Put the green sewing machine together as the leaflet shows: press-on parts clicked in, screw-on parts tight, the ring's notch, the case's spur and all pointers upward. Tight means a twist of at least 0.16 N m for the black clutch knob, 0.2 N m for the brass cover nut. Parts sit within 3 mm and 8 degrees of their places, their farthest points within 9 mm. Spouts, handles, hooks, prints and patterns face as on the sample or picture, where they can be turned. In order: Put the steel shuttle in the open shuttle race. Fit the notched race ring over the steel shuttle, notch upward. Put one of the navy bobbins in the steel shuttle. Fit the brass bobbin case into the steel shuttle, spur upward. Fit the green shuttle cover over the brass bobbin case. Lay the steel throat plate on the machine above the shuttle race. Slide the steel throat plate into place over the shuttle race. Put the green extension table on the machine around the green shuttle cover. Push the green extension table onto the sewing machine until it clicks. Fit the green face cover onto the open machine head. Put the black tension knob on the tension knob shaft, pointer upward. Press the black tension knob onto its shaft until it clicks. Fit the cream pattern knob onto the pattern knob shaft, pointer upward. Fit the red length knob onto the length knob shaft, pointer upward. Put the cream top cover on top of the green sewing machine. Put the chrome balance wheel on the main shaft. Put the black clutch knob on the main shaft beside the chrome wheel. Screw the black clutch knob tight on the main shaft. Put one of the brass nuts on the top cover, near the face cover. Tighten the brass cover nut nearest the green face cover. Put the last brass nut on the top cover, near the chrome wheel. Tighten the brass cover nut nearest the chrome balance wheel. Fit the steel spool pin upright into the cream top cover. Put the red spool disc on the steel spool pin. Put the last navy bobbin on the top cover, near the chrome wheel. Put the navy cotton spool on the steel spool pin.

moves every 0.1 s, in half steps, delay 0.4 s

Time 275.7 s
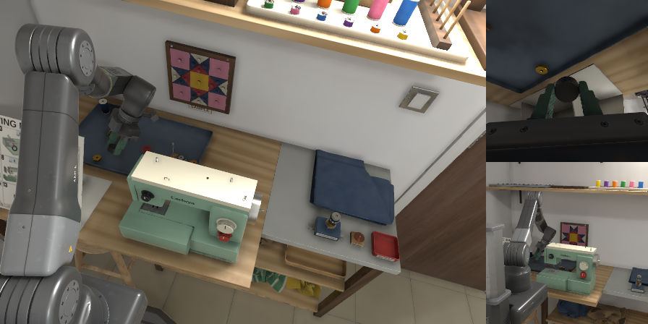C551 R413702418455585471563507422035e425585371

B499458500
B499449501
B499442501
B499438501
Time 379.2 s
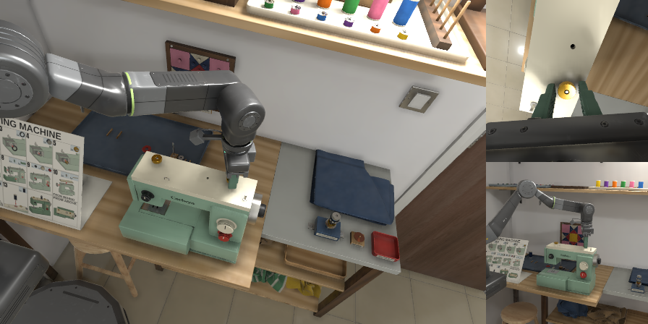C551 R510656360500600500475500597033e424569338

hold
R497498500499500498492
hold
R497498500500500500492
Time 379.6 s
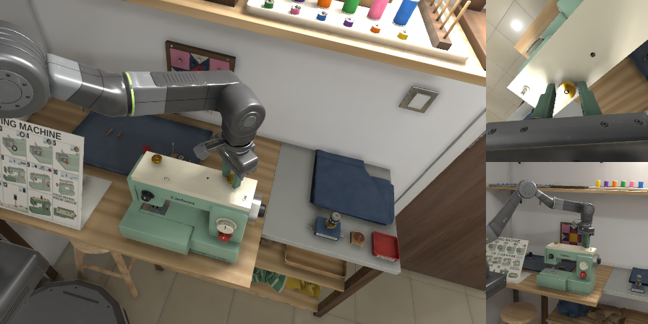C551 R510656360500600500441500581033e424569338

hold
hold
R497498500500534500500
R497498500500570500500
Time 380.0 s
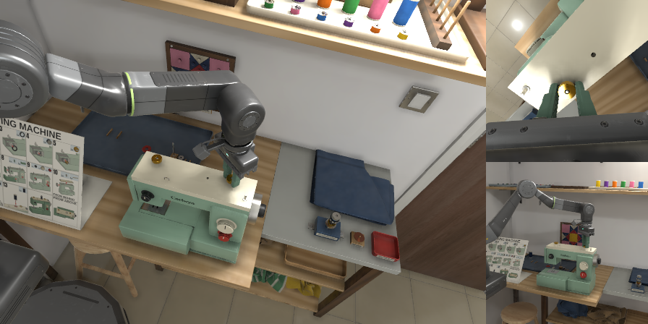C551 R510656360500600500441500581024e424569338

R497498500500594500500
R497498500500600500500
R497498500500576500500
R497498500500546500500
R497498500500530500500
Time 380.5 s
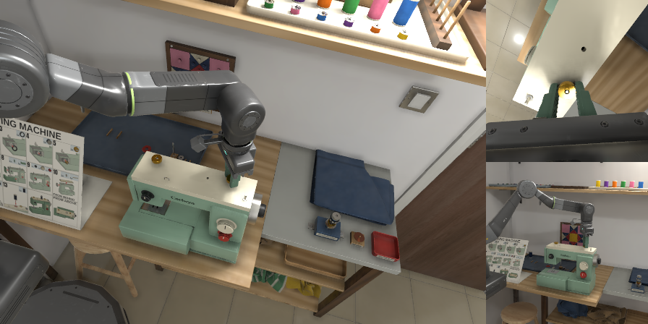C551 R510656360500600500481501598024e424569338

R497498500500526500500
R497498500500526500500
R497498500500528500500
R497498500500534500500
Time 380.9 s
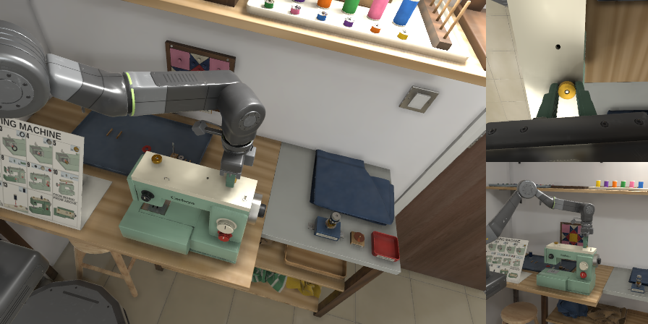C551 R510656360500600500523500597024e424569338

R497498500500540500500
R497498500500542500500
R497498500500542500500
R497498500500544500500
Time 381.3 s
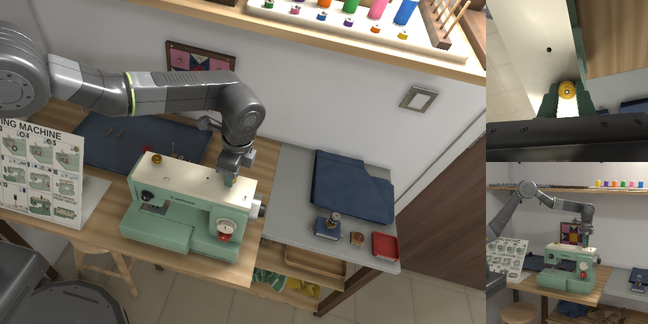C551 R510656360500600500544500590024e424569338

R497498500500542500500
R497498500500532500500
R496498498500520500500
R497498500500500500500
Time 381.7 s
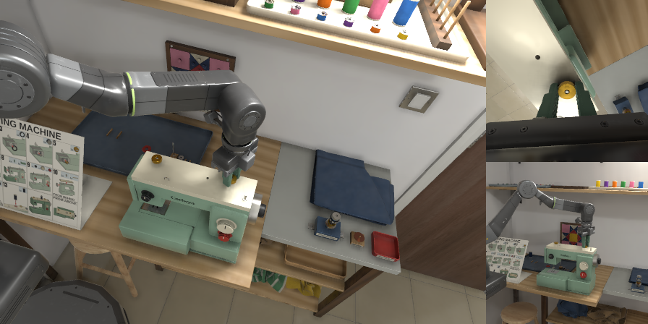C551 R510656360500600500567500574024e424569338

hold
hold
hold
R499498498500498500500
